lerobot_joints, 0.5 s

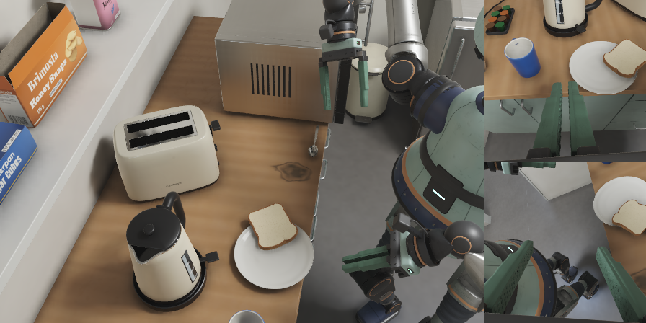R joints 55 134 -21 134 -14 68 -7, 240 -235 335, 32 60 -73, 47 -77 -43, 80. L joints 65 42 -57 134 -129 73 42, 434 32 200, 59 -54 -59, -68 -74 0, 7. Torso joints 382. Camera 825 357 1084, -31 -58 -75, -85 53 -6
{"right_j1.pos": 55.2, "right_j2.pos": 133.7, "right_j3.pos": -21.2, "right_j4.pos": 133.8, "right_j5.pos": -13.7, "right_j6.pos": 68.2, "right_j7.pos": -7.3, "right_grip.pos": 100, "left_j1.pos": 64.9, "left_j2.pos": 41.7, "left_j3.pos": -57.0, "left_j4.pos": 134.4, "left_j5.pos": -128.9, "left_j6.pos": 73.4, "left_j7.pos": 41.5, "left_grip.pos": 9, "t1.pos": 382.5}

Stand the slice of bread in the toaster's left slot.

{"right_j1.pos": 31.6, "right_j2.pos": 135.1, "right_j3.pos": -22.0, "right_j4.pos": 129.0, "right_j5.pos": 7.0, "right_j6.pos": 64.2, "right_j7.pos": -23.4, "right_grip.pos": 100, "left_j1.pos": 64.9, "left_j2.pos": 41.6, "left_j3.pos": -56.9, "left_j4.pos": 134.4, "left_j5.pos": -128.8, "left_j6.pos": 73.4, "left_j7.pos": 41.5, "left_grip.pos": 11, "t1.pos": 382.2}
